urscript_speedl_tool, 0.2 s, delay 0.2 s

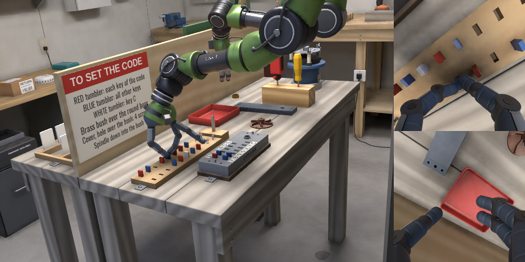R 66 340 1502, 0 100 0, 7 0 -100, 45, tips 0 -31 145, 12 30 146, -12 30 146. L -127 452 1084, 7 100 -5, -96 6 -26, 45, tips 0 7 145, 12 -103 128, -12 -7 143. Base. Camera 490, -3 34 94, 100 10 0

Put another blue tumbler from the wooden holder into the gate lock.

speedl(in_tool([0.000, 0.000, 0.000, 0.00, 0.00, 0.00]), a=5) # right
rq_move(164) # right
set_thumb([0.000, 0.000, 0.000]) # right
set_index([0.000, 0.000, 0.000]) # right
set_middle([0.000, 0.000, 0.000]) # right
speedl(in_tool([0.058, -0.094, -0.091, 0.00, 0.00, 0.00]), a=5) # left
rq_move(194) # left
set_thumb([0.000, 0.000, 0.000]) # left
set_index([0.000, 0.000, 0.000]) # left
set_middle([0.000, 0.000, 0.000]) # left
set_base([0.000, 0.000, 0.00])
